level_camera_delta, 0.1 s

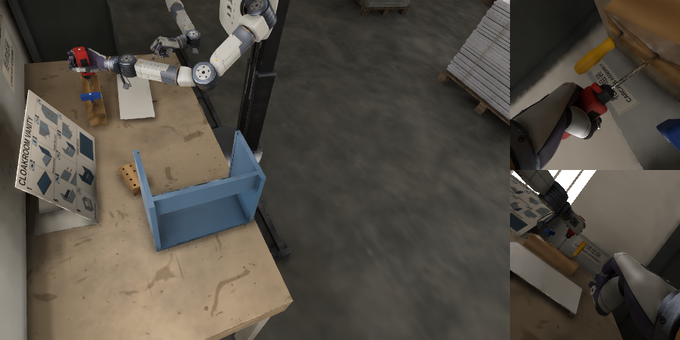R -356 916 1422, -62 71 -34, -62 -71 -34, 0, tips 21 44 80, 17 48 124, 6 43 74, -10 40 66, -22 39 60. L -611 824 1121, -83 5 -56, 55 -6 -83, 0, tips 13 -36 121, 22 -56 123, 5 -47 121, -12 -50 120, -28 -82 109. Base. Camera 1888, 13 76 63, 99 -16 0

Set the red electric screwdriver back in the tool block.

R500500500t500500500i500500500m500500501r500500500l500500500 L501504501500500500499t502474489i499512496m500500500r500503499l500500500 B500500500
